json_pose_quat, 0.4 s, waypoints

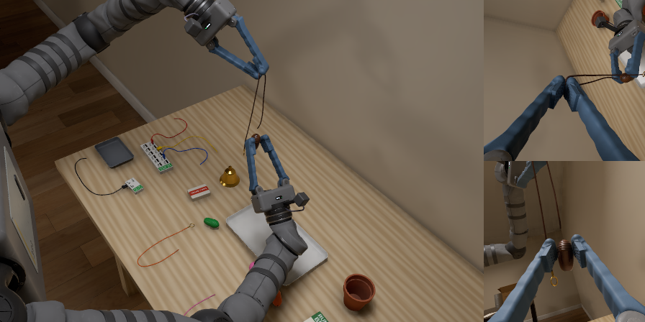R 619 100 1093, 0 78 62, 99 10 -13, 22. L 617 117 1288, 55 -58 -60, -48 36 -80, 0. Camera 231 -620 1830, 31 64 -70, 92 -39 5
{"right": {"position": [0.619, 0.100, 1.093], "rotation": [0.688, -0.333, -0.280, -0.581], "gripper": 0.022}, "left": {"position": [0.617, 0.117, 1.288], "rotation": [0.147, -0.372, 0.812, -0.424], "gripper": 0.000}}

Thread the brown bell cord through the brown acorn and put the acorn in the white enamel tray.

{"right": {"gripper": 0.001}}
